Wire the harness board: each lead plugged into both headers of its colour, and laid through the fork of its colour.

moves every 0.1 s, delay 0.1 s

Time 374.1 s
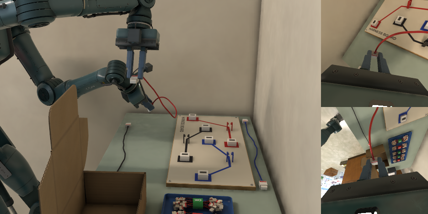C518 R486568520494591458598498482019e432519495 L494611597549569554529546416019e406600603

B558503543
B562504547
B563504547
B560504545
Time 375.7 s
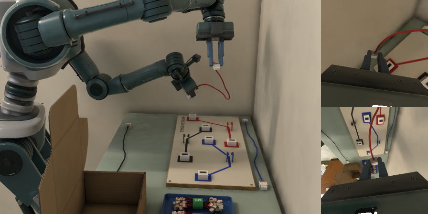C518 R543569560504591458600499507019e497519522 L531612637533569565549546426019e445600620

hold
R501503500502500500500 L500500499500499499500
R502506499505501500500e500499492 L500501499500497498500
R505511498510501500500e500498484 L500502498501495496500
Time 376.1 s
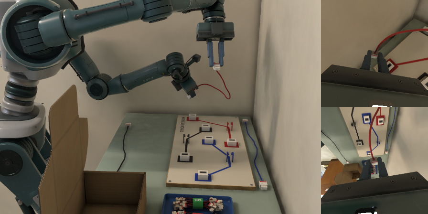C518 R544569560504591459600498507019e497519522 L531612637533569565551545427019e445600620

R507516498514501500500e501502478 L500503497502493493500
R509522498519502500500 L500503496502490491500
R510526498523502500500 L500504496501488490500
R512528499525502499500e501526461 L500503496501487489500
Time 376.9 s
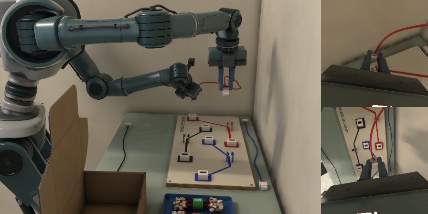C518 R552589561503599516600497500019e497532499 L531614635526559577581530449019e446599614

R513526508526502499500 L499499497499485490500
R513526507526502500500 L498498495499485490500
R514526505526503500500 L498497493499485490500e510490494
R513524503525503499500 L498497492498485491500e512489497
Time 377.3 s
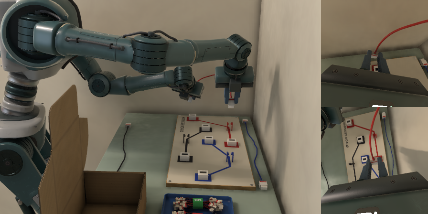C518 R557600564504585552600498496019e495545491 L530613633518557580593516468019e449595611

R512522502523502499500 L499496490498486491500e513488499
R510519501520502499500 L499497491498488492500e512489501
R508516501517502500500 L499498493499490494500e510491503
R506511500512501500500 L499498496499493496500e508494503
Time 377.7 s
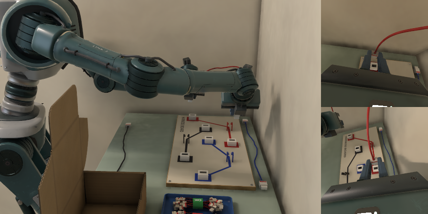C518 R561609565506565576600499492019e491560490 L530612630510557582599503486019e454591610

R503507500508501500500 L500498497499496497500e505496503
R502503501
L500500499500499500500
Le502499503
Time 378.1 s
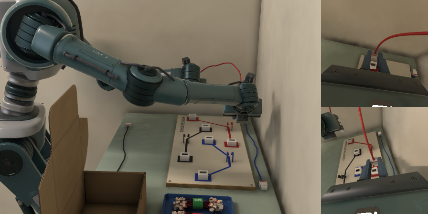C518 R563612565507557582600500491019e490565492 L530612628507557582600500491019e456589611

hold
hold
hold
R497505499 L501505499
R495511499500499500500 L503510497
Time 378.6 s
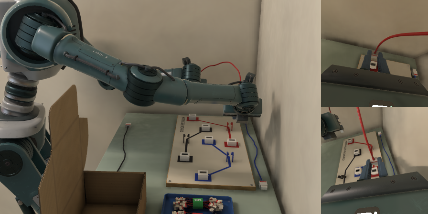C518 R563612565507557582600500491019e490565493 L530612628507558582600500492019e457589612

R492520499 L505517495500501500500e503495499
R491525500 L506521494e506492501
R492526500 L505522496e506493502
R495522499 L503519497e505495500
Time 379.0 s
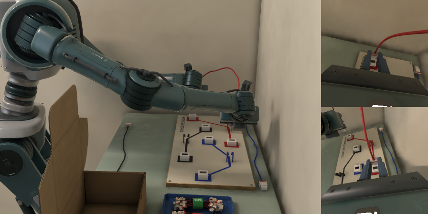C518 R560619565506557582600500492019e489568493 L531618627507557582600500491019e458586611

R498515499 L501513498e502497500
R499509500 L501508499e501498501
R500506501 L500506500e501499501
R500506501 L500505501
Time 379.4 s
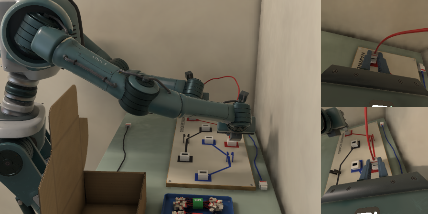C518 R558626565506557582600500492019e488571494 L532624626508557581600500491019e460585611

R500505501 L500506502500500500500
R500505500 L500508502
R501505500
R501505500499500500500 L500509502
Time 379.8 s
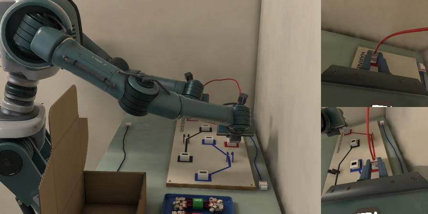C518 R558627565507557582600500492019e488572496 L532624625508557582600499491019e460584611

hold
hold
hold
hold
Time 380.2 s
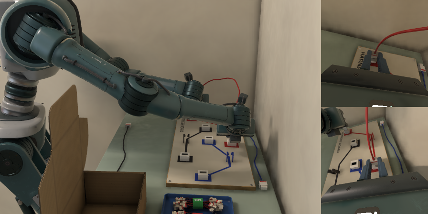C518 R558627565507557582600500492019e488572496 L532624625508556582600499491019e460584611

hold
hold
R500501500
R500498500
R500498501
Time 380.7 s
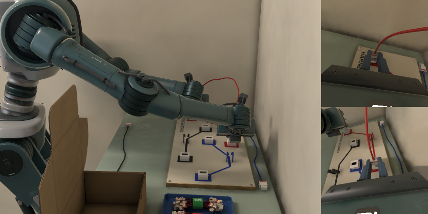C518 R558627565507557582600500492019e488572495 L532625625508557582600500491019e460584611

R501499502
R501503501
R501504500
R500504501
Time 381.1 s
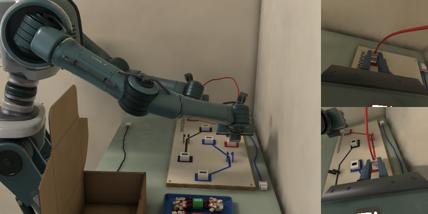C518 R558627565507557582600500492019e488572495 L532625625507557582600500491019e460584611

hold
hold
R500507500 L501508501
R500510500 L501511501
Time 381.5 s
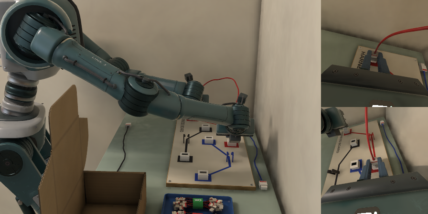C518 R558627565507557582600499492019e487572495 L532625625507557582600500491019e460584611

R500511500
L501511501
hold
hold
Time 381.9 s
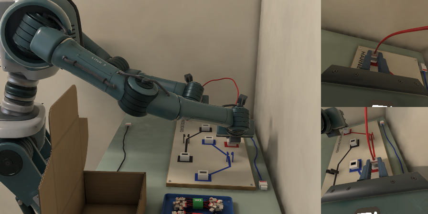C518 R558628565507556582600499492019e488573496 L532625625508556583600500491019e461583610

hold
R500512500 L501512501
R500515500 L501513501
R500518500 L501514501e501501504
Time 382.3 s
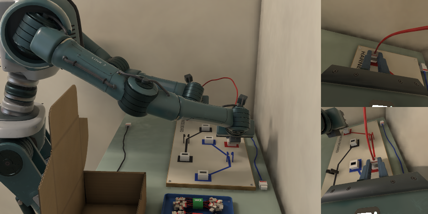C518 R558628565507556583600499492019e488573497 L532626625508556583600499491019e461583610

R500519500 L501514501e501501505
Le500501504
hold
hold
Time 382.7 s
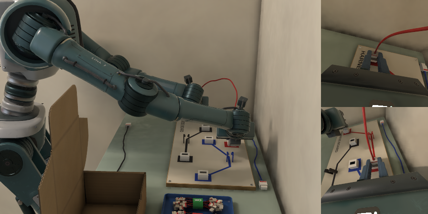C518 R558629565507555583600499492019e488574498 L532627625508555583600499491019e461582611

hold
R499516500
hold
R499512500 L501509501
R499508500 L501506501
L501505501
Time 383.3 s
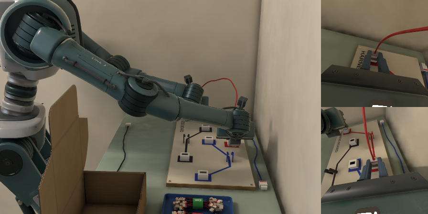C518 R558629565507556583600499492019e488574498 L532627625508556583600499491019e461583611

hold
hold
hold
hold
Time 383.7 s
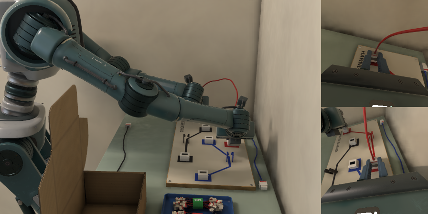C518 R558629565507556582600499492019e487573497 L532627625508557582600500491019e461583612

R499502500 L501501501
R499497500 L501499501
R499496500 L501498501
hold
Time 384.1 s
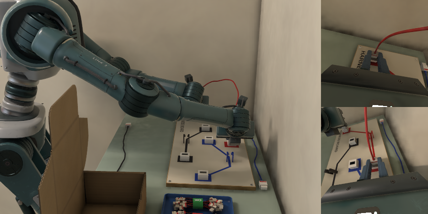C518 R558629565507558581600500492019e487573496 L532627625507557582600500491019e461584612

hold
hold
hold
hold
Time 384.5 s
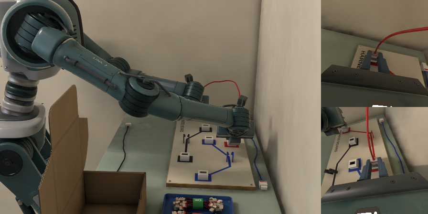C518 R558629565507558581600499492019e487573496 L532626625507558581600500491019e460584612

hold
R499498500501499500515 L501499501501500499515
R499499499
R500498498 L500498498
R500497495500500501507 L500496496500500500504
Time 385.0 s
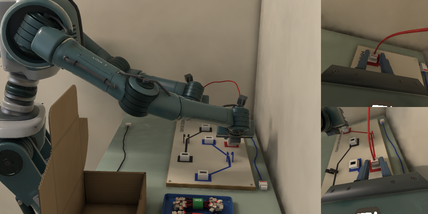C518 R558629565506557582600499493033e487573496 L532626626508557582600500491034e461584612

R500490492 L499491492
R499484489500500500500 L498486489500501500500
R500475490499499499500 L495484487501504501500
R501468492498498500500 L491484487503507502500
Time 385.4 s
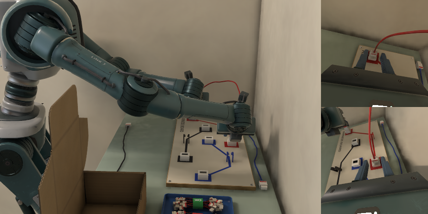C518 R558624561506558581600500492036e487571492 L532622622509557582599500490036e460584611

R502461499496498500500 L485489489506510503500
R503458507495497500500 L481496491508514504500
R501455517494496500500 L479503497509519506500
R499456524494496501503 L481506503509523508503e464534520
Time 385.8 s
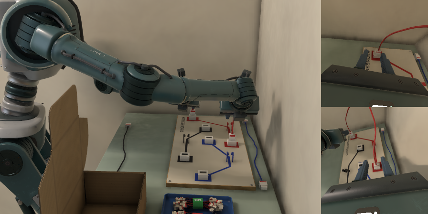C518 R559608562504562578600499496036e489563487 L525618617521551584596506473036e453592613

R494457529494497500500 L487503510509523510500e464530519
R489457531495498500500e509473506 L494496514508523511500e468523518
R486456533497500500500 L502486520506521513500e477515516
R484457533499502500500 L508477523504519515500e488507515
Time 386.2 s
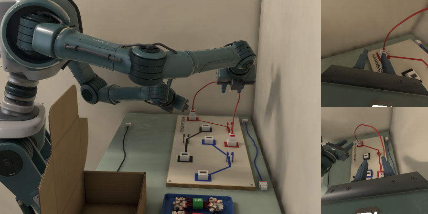C518 R556590574501569573600499499039e493552490 L520618622541546579580523445039e439605621

R484458533501504500500 L512468523501517517500e499501508
R486459531502504500500 L514464522499516517500e507496500
R489465526503504500500 L512466518498513515500e512493495
R492470522503504500500 L510471515498510512500e515491497
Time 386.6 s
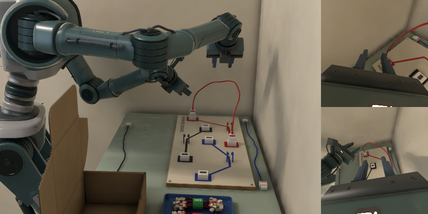C518 R550572587505568573600499494039e495543492 L525605632547555569557540428039e437606625

R495480516502504500500 L507479510498506509500e514492498
R497486511 L505486506499504506500e510494497
R499494505501501501500 Le504497497
L501498501
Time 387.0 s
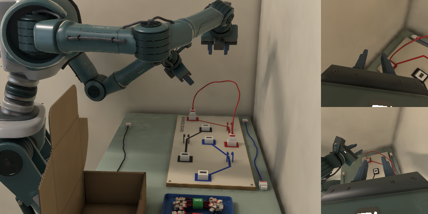C518 R548565593508566575599499490039e496539494 L528597635546562563546544423039e442603624

hold
hold
L500500500
R500495500e500495499 L500495500e500496500
R500487500e500487499 L500488500e500488500
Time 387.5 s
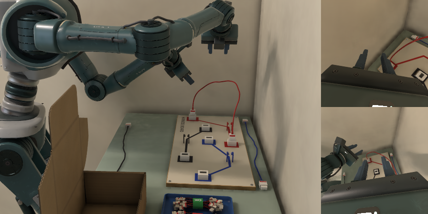C518 R548564593508566575599500489039e496538494 L528596636546562564546545423039e443602623

R500479500e500480500 L500479500e500480499
R499475500e500477500 L500474500e501477499
R500474500e500476500 L500474500e502477499
R500476500e500478500 L500477500e501478500
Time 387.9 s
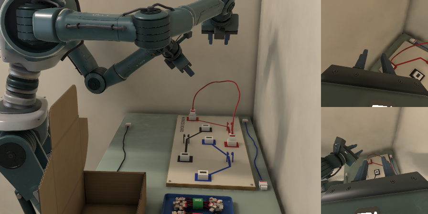C518 R548555593508566575599500489039e496531494 L528587636546562564546545423039e443595623

R500478500e500479500 L500478499e500479500
R500480500e500479500 L500479499e500479500
R500484500e500481499 L500484500e498481501
R500492500e500488499 Le496487501
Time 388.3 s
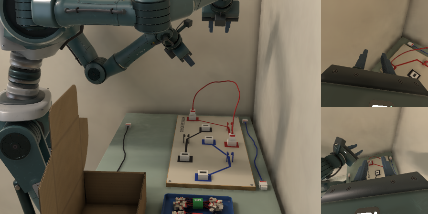C518 R548546593508566575599500489039e496522494 L528578635546562564546545423039e444586623

L500499500
hold
hold
hold
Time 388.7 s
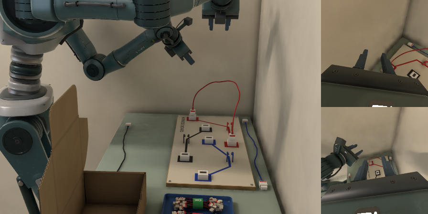C518 R548545593508566575599500490039e496519494 L528577635546562564546545423039e442583623

hold
B500498498
B500493495
B501487491
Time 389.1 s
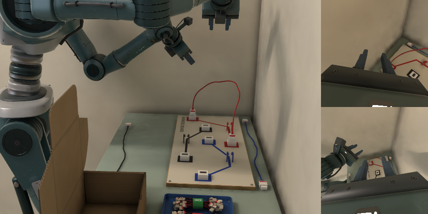C518 R548545593508566575599500489039e496519494 L528577635546562563546545423039e443583623

B501482487
B501477483
B502472480
B502469478
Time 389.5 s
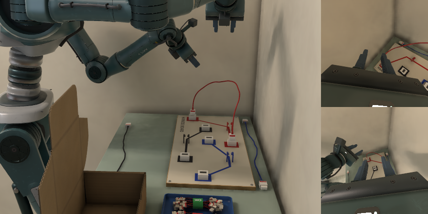C518 R551545578512566574599500485039e495519484 L533577621549562561542544421039e446583614

B502466476
B502464474
B503463473
B503462472
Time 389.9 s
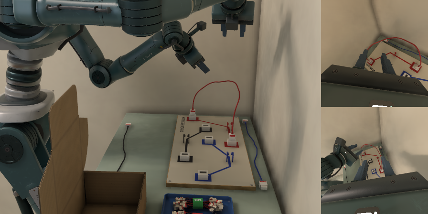C518 R554545553517566574598500478039e492519464 L539577597553562558537545418039e452583597

B502462473
B502463474
B502466475
B502469477
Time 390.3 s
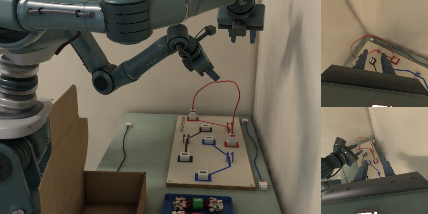C518 R556545525523566572596500470039e486519441 L545577571558562554530545416039e458583578

B502472480
B502476483
B501481486
B501487490
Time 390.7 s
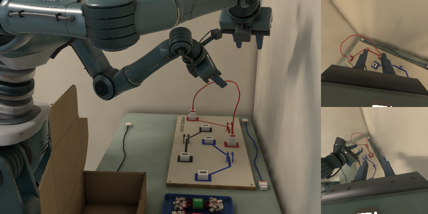C518 R556545506527565571594500465039e481519424 L547577551561562550525545414039e461583562

B500492495
hold
hold
hold
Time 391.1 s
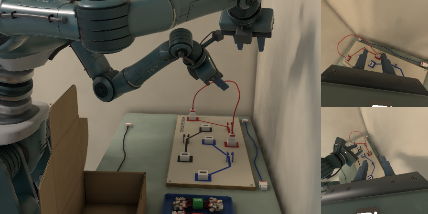C518 R556545501528566570593500464039e479519419 L547577547561562549524545414039e462583557

hold
hold
R500502501 L501500502499498499500
R499505504 L502500506497495498500
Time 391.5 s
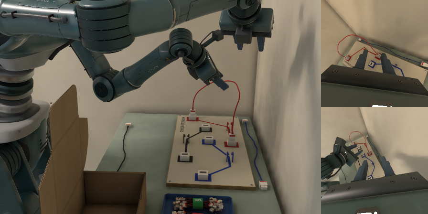C518 R556545501528566570593500464039e479519419 L547577547561562549524544414039e462583557

R498511508 L504500510495491497500
R498515511 L506499514493487496500
R497519514501500500500 L508499519491483495500
R497522516 L510500524490480494500
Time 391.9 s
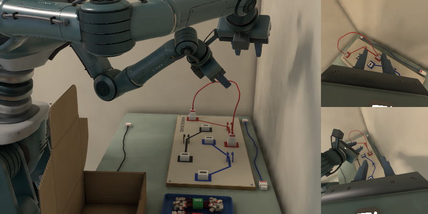C518 R555549505528565570593500464039e480520420 L549577552557563553539536415039e463582556

R496525518501500500500 L511500526488478493500
R496526519 L511499526488477492500e514489499
R496526519501500499500 L510499526488477492500e516488500
R496526519 L510500527488476493500e516487500
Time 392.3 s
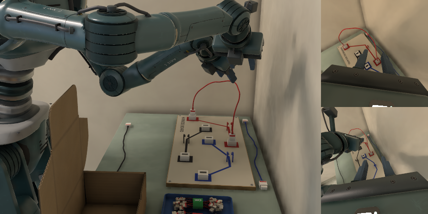C518 R553560512527564571593500464039e481525423 L554577562545568558567517428039e468578554

R496526519 L511500526487477493500
R496527519501499500500 L511499525487477492500
R497526519 L511500525488477492500
R496526519501500500500 L511500524488477492500
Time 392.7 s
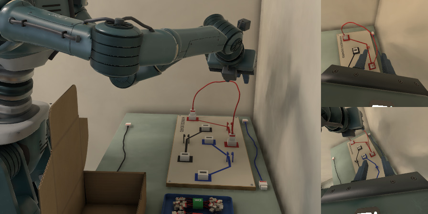C518 R551569519527563572594500465039e482531427 L558577572534574558587499450039e475572554

R496525518 L511500524488477493500
R496525517 L510500523488478493500
R497521515501500499500 L508499520490482494500e515485509
R497517512 L507499515492485495500e512488509
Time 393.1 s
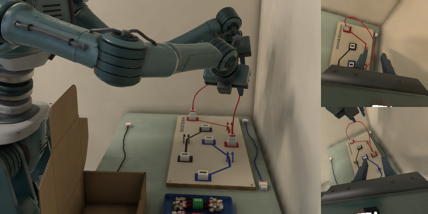C518 R549581528527562573594500465039e483536432 L563577583522582553597482486039e482564555

R498511508 L505500510495490497500
R499507504 L503500506497493498500
R500503502 L502500503
L501500501
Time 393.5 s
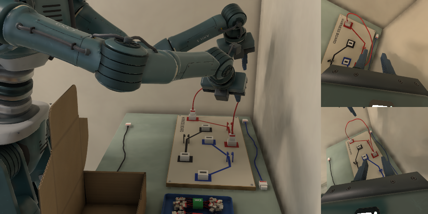C518 R549585531528562574594500465039e483540435 L565577587519584550598478501039e486560558

L500500501
R500500500
hold
hold
L500504500502498500491
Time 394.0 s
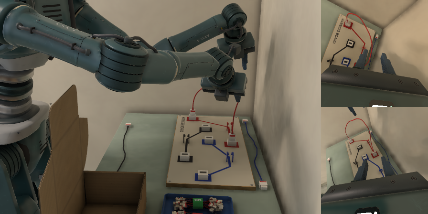C518 R549586531528562574594500465039e484540435 L565577588519584550597478501039e486560558

L500509501504495500488
L501516502508491501500
L502521504510488502493
L501523507510488502500
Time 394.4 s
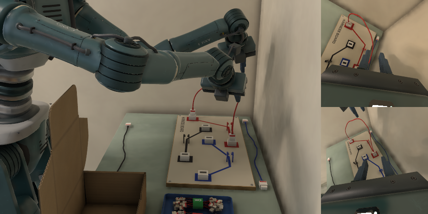C518 R549585531528562574594500465039e484540435 L565580588514581556597478507027e486560558

L501522509507491501500
L501519510504495500500
L501515511
L500510509
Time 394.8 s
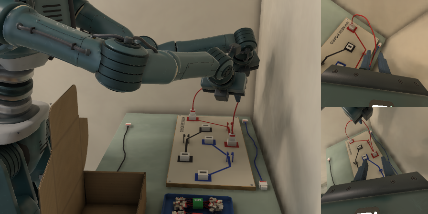C518 R549586531528562574594500465039e484540435 L566589591505575566596478517021e489556560

L500507506500500500479
hold
hold
hold
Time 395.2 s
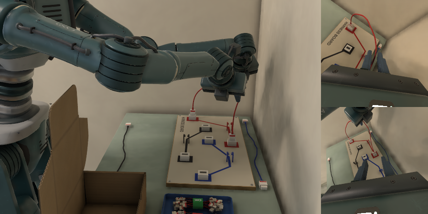C518 R549585531528562574594500465039e484540435 L566593594505574567596478518013e489557561

hold
hold
L500501500
L499504499498501500500
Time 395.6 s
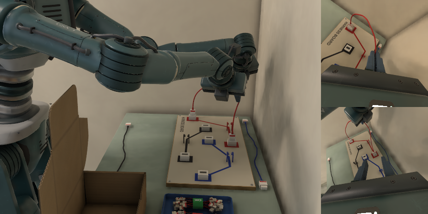C518 R549585531528562574594500465039e484540435 L566593594505574567596478518003e489557561

L499508499495503499500
L499514498491505498500
L498521497488507498500e488518503
L497529496484509497500
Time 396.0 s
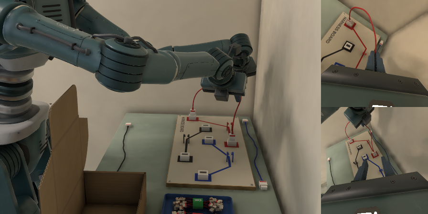C518 R549585531528562574594500465039e484540435 L566597593509580559596478515003e487560561

L497533496481511497500
L496534495479512496500
L496533494480512496500
L496529495482510496500e490511498
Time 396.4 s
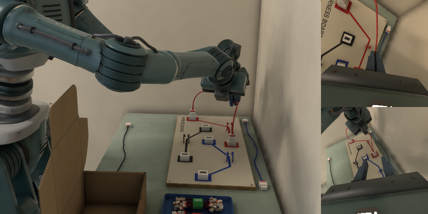C518 R549585531528562574594500465039e484540435 L564610592521592533597476505003e480568562

L497524496485508497500e495505495
L498516496490506498500e498501495
L499510497494504499500e500500497
Le500499498
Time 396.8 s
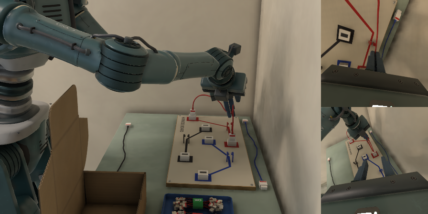C518 R549585531528562574594500465039e484540435 L563619590526596513596474499003e477572561

L500502499499501500500
hold
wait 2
L499504501500501500500
L498508501500503500500
